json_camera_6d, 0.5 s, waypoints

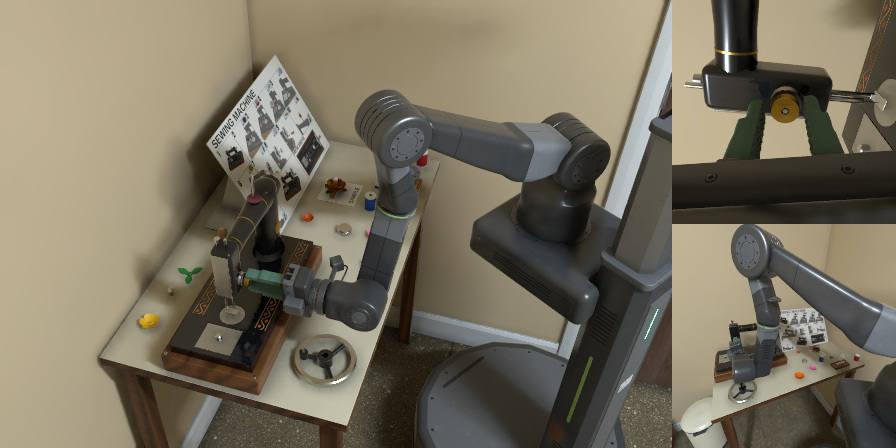R -160 111 1441, -95 -20 22, 6 61 79, 33. Base. Camera 1231, 0 -74 -67
{"arm": {"position": [-0.160, 0.111, 1.441], "rotation": [0.293, -0.766, 0.572, 0.055, 0.611, 0.790], "gripper": 0.033}, "base": [0.000, 0.000, 0.000]}

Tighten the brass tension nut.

{"arm": {"position": [-0.161, 0.111, 1.441], "rotation": [0.074, -0.877, -0.475, 0.289, -0.438, 0.852], "gripper": 0.033}, "base": [0.000, 0.000, 0.000]}
